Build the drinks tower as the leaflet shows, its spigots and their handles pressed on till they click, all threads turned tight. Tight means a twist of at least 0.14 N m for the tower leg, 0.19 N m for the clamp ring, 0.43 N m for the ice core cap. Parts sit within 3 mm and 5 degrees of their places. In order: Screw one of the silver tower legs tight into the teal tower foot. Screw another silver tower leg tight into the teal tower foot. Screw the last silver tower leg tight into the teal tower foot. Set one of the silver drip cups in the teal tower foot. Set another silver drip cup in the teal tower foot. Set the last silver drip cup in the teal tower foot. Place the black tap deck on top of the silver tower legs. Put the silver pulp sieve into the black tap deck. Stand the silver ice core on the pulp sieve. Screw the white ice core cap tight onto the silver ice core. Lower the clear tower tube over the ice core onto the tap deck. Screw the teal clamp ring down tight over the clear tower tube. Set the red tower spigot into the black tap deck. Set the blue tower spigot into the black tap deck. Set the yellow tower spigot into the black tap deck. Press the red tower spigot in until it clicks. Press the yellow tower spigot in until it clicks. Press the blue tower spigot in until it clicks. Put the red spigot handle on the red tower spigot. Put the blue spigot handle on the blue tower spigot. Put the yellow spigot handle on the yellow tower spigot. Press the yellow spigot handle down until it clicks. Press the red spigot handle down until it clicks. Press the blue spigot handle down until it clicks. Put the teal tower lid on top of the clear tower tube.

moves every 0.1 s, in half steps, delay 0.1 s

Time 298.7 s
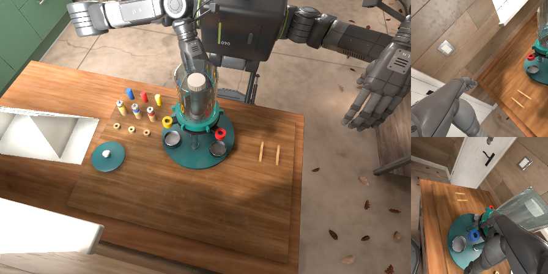C563 R500640373500600500546500411065t515492624i516601625m507543574r490540566l478539559e414611407 L592605327500600500549500587096t515522618i521384618m504384619r488383615l472387596e651614372

R483474505506494489500i499502500
R489450506503496494500
R479446519500498502500
R457462538495498507500
R426490541494496511500
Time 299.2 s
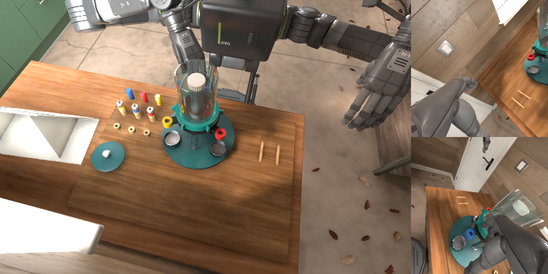C563 R496632375504600502549500413066t515492624i515602625m507543574r490540566l478539559e410612413 L592605327500600500549500587096t515522618i521384618m504384619r488383615l472387596e651614372

R403514525494496511500
R391532494494496513500
R391542470494496513500
R400544453494496513500
R408548444492496513500
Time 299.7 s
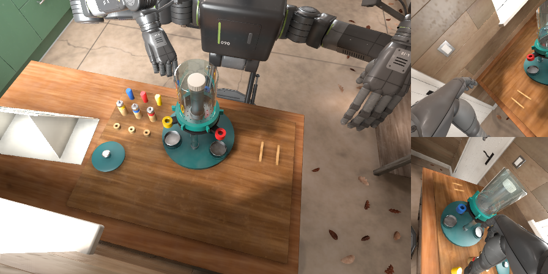C563 R472637375495600497552500415066t515492624i515602625m507543574r490540566l478539559e402620434 L592605327500600500549500587096t515522618i521384618m504384619r488383615l472387596e651614372

R421560449492496513500
R436578457492496513500
R460580473492496511500
R480568487494496509500
R494544497
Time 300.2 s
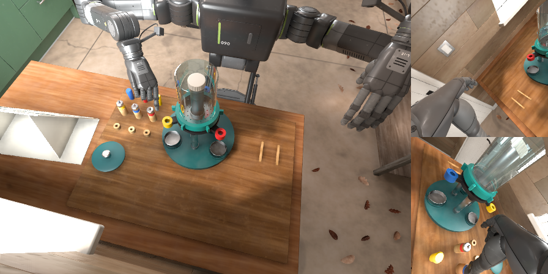C563 R456654364486599490555500416066t515492624i515602625m507543574r490540566l478539559e400627444 L592605327500600500549500587096t515522618i521384618m504384619r488383615l472387596e651614372

R500522502497500504500
hold
R502498502
hold
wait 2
R502498500
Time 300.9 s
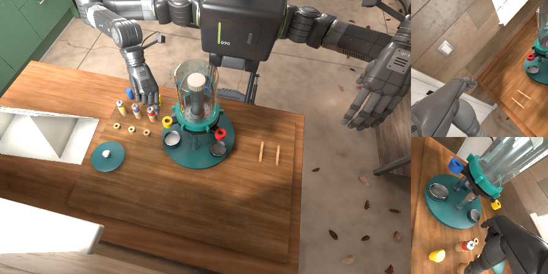C563 R456658364483598489555500417066t515492624i515602625m507543574r490540566l478539559e400628446 L592605327500600500549500587096t515522618i521384618m504384619r488383615l472387596e651614372

hold
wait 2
Ri501500500m499500501
Rt500499500i503501500m499501512
Rt500498499i506503499m498511532
Rt500497499i507505499m499540546
